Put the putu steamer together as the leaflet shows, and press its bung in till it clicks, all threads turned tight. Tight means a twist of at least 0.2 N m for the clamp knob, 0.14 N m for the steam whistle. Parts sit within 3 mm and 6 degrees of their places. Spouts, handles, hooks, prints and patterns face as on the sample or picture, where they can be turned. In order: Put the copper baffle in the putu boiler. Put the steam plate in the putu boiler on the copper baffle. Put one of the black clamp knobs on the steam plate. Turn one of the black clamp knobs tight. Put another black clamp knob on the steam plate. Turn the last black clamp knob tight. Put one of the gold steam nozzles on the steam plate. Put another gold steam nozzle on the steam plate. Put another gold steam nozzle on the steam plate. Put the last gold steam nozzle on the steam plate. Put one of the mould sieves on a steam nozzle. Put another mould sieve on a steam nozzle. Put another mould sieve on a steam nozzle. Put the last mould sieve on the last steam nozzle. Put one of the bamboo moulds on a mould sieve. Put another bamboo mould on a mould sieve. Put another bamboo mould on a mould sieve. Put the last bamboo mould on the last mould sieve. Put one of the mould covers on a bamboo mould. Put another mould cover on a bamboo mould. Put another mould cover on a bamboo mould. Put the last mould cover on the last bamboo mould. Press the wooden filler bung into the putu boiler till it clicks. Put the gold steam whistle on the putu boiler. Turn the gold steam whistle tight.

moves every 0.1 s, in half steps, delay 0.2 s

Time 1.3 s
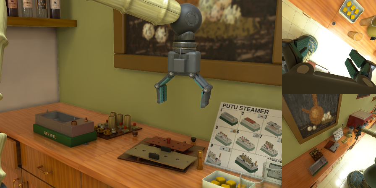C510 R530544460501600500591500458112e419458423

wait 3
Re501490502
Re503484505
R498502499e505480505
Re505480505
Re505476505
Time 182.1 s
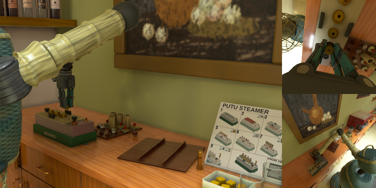C510 R404585638500600500568500574024e484479562

R512520493
R515528490e514518495
R515530490e516522496
R510528494
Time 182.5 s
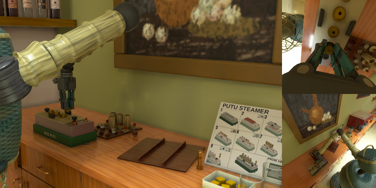C510 R406588637500600500568500574024e485480562

R502520499
R498516499
R498516499
R500516500
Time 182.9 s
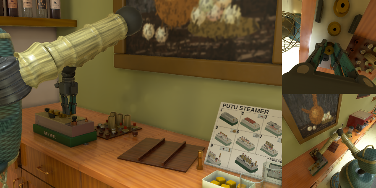C510 R407593636500600500568500574024e487484562

R500516500
R500516500
R500514500
R500508500
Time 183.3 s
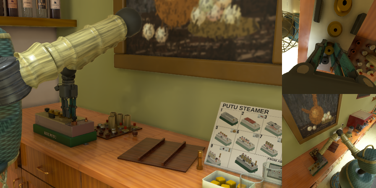C510 R407597636500600500568500574024e486485563

hold
hold
R498502499500500500513
hold
hold
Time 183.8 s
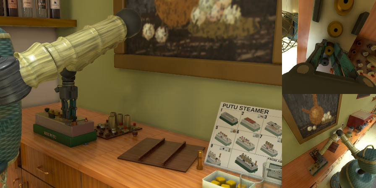C510 R407599636500600500568500574024e486486564

hold
hold
R500500500
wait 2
R500488500e503500497
R502474501e505492491
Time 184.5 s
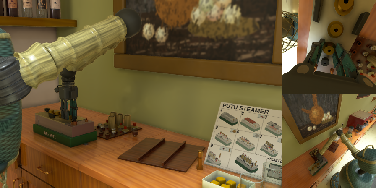C510 R407599636500600500568500574037e486486564

R510454503500502500500e505480481
R525444507500506500504e510474472
R556466514500512500500e522490467
R587498522500514500500e530510467
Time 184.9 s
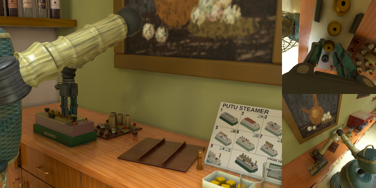C510 R408593636500600500568500573037e487483561

R601520526500516500500e533524470
R601528526500516500500e532526474
R601530526500516500500e529528477
R601530526501516498500e526530480
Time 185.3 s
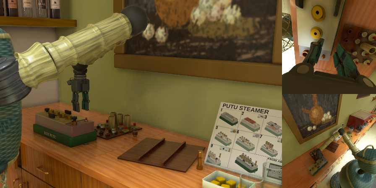C510 R425590641500600500575500566041e493484554

R601530524501516498500e523530484
R597532525501516498500e521528485
R591540523501516498500e517532492
R578550519501514498500e515538498
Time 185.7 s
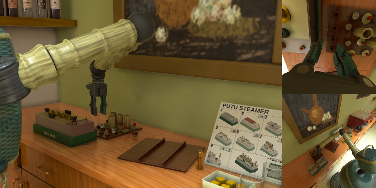C510 R447597647500600500582500557041e499491550

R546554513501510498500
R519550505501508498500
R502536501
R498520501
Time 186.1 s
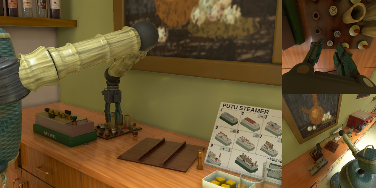C510 R463607651500600499588500548041e502499550

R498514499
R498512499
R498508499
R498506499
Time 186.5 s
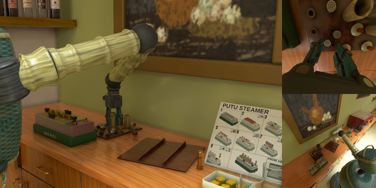C510 R464613651501600500589500546041e502501551

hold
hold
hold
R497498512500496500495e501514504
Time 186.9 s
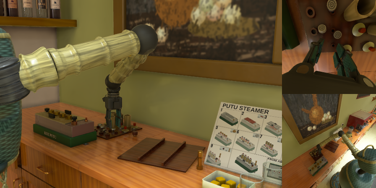C510 R464614651501600500589500546041e502502552

R495498526500490500500e497518512
R495502540500484500500e486516527
R494500550502480501500
R492500543502482501500
